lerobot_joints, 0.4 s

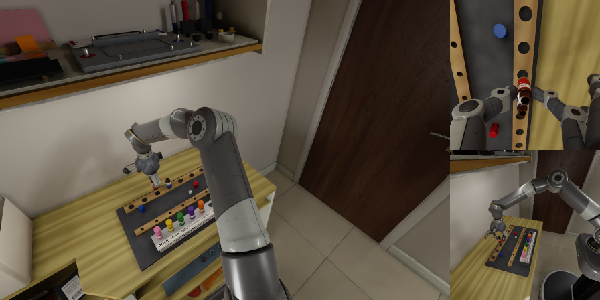R joints 22 55 40 78 -57 67 3, 734 30 106, 7 0 -100, 99 7 7, 18, tips 0 -23 175, 30 106 171, 0 19 177, -30 107 170. Torso joints 763. Base. Camera 11 110 842, 64 -42 -65, -56 -83 0
{"j1.pos": 21.7, "j2.pos": 54.6, "j3.pos": 40.2, "j4.pos": 78.2, "j5.pos": -57.1, "j6.pos": 66.6, "j7.pos": 3.4, "grip.pos": 12, "thumb_x.pos": 0.0, "thumb_y.pos": -23.1, "thumb_z.pos": 175.2, "index_x.pos": 30.3, "index_y.pos": 105.6, "index_z.pos": 171.3, "middle_x.pos": 0.0, "middle_y.pos": 18.6, "middle_z.pos": 177.5, "ring_x.pos": -30.3, "ring_y.pos": 106.7, "ring_z.pos": 170.4, "t1.pos": 762.9, "forward.pos": 0.0, "left.pos": 0.0, "turn_left.pos": 0.0}

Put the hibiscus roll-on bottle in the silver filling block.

{"j1.pos": 31.0, "j2.pos": 44.3, "j3.pos": 44.1, "j4.pos": 89.1, "j5.pos": -53.6, "j6.pos": 66.8, "j7.pos": 3.6, "grip.pos": 2, "thumb_x.pos": 0.0, "thumb_y.pos": -14.9, "thumb_z.pos": 172.8, "index_x.pos": 30.3, "index_y.pos": 100.6, "index_z.pos": 174.3, "middle_x.pos": 0.0, "middle_y.pos": 5.8, "middle_z.pos": 173.0, "ring_x.pos": -30.3, "ring_y.pos": 97.9, "ring_z.pos": 174.7, "t1.pos": 761.5, "forward.pos": 0.1, "left.pos": 0.0, "turn_left.pos": 0.0}
